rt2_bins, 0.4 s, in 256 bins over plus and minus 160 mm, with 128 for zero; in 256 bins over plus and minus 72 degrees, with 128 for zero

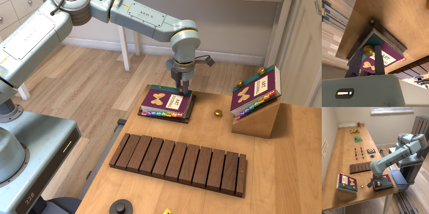R 492 415 58, 0 1 -100, 77 -63 0, 31. Base. Camera 653 -278 611, -26 70 -66, 95 29 -6

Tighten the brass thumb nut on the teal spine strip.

0 131 136 128 128 128 209 147 128 128 128
